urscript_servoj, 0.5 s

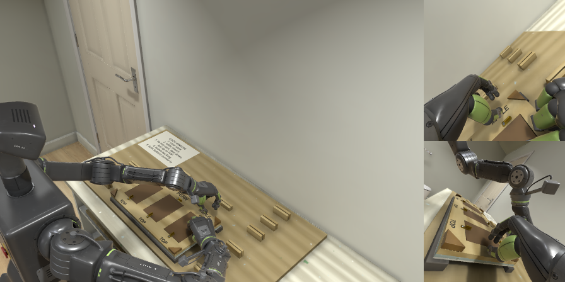R joints 74 59 -110 95 17 31 49, 472 -145 918, 23 58 -78, 29 72 62, 11, tips 15 34 125, 24 60 126, 6 60 125, -10 40 66, -21 39 59. L joints 61 -2 -68 70 21 -72 54, 586 -109 932, 10 -3 -99, -97 21 -10, 24, tips 15 -27 124, 24 -66 125, 6 -66 126, -10 -40 66, -22 -39 60. Torso joints 467. Base. Camera -116 -915 1977, 55 61 -57, 74 -67 -2
servoj([1.2925, 1.0314, -1.9244, 1.6512, 0.3020, 0.5370, 0.8499]) # right
rq_move(227) # right
set_thumb([0.015, 0.034, 0.125]) # right
set_index([0.024, 0.060, 0.126]) # right
set_middle([0.006, 0.060, 0.125]) # right
set_ring([-0.010, 0.040, 0.066]) # right
set_little([-0.021, 0.039, 0.059]) # right
servoj([1.0693, -0.0412, -1.1801, 1.2199, 0.3648, -1.2624, 0.9385]) # left
rq_move(192) # left
set_thumb([0.015, -0.027, 0.124]) # left
set_index([0.024, -0.066, 0.125]) # left
set_middle([0.006, -0.066, 0.126]) # left
set_ring([-0.010, -0.040, 0.066]) # left
set_little([-0.022, -0.039, 0.060]) # left
set_torso([0.467])
set_base([0.000, 0.000, 0.0000])

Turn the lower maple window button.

servoj([1.2869, 1.0291, -1.9239, 1.6477, 0.3026, 0.5363, 0.8453]) # right
rq_move(206) # right
set_thumb([0.013, 0.026, 0.126]) # right
set_little([-0.021, 0.039, 0.060]) # right
servoj([1.1451, -0.0160, -1.3622, 1.2174, 0.4564, -1.2009, 1.0895]) # left
rq_move(193) # left
set_thumb([0.016, -0.028, 0.124]) # left
set_index([0.023, -0.066, 0.125]) # left
set_little([-0.021, -0.039, 0.060]) # left
set_base([0.000, 0.000, 0.0002])
